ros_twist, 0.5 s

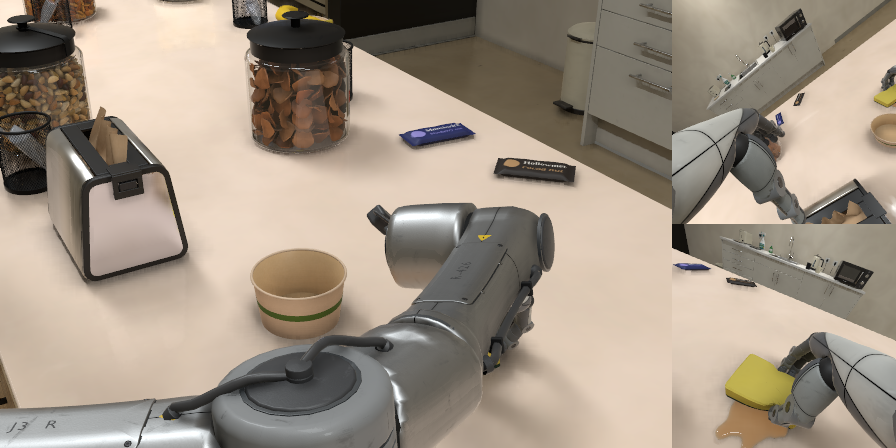R 773 -131 23, 0 29 -96, 100 3 1, 45, tips 13 17 135, 25 79 136, 7 78 135, -12 74 132. L 570 308 358, 0 0 -100, -100 0 0, 104, tips 9 10 133, 25 -112 135, 7 -113 135, -11 -113 131. Camera 259 -770 614, 42 77 -48, 87 -49 -2

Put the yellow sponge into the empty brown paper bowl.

right_twist: {linear: {x: -0.104, y: -0.002, z: 0.006}, angular: {x: 0.00, y: 0.00, z: 0.00}}
right_gripper: {position: 0.030}
right_thumb: {thumb_x: 0.000, thumb_y: 0.000, thumb_z: 0.000}
right_index: {index_x: 0.000, index_y: 0.000, index_z: 0.000}
right_middle: {middle_x: 0.000, middle_y: 0.000, middle_z: 0.000}
right_ring: {ring_x: 0.000, ring_y: 0.000, ring_z: 0.000}
left_twist: {linear: {x: 0.000, y: 0.000, z: 0.000}, angular: {x: 0.00, y: 0.00, z: 0.00}}
left_gripper: {position: 0.104}
left_thumb: {thumb_x: 0.000, thumb_y: 0.000, thumb_z: 0.000}
left_index: {index_x: 0.000, index_y: 0.000, index_z: 0.000}
left_middle: {middle_x: 0.000, middle_y: 0.000, middle_z: 0.000}
left_ring: {ring_x: 0.000, ring_y: 0.000, ring_z: 0.000}
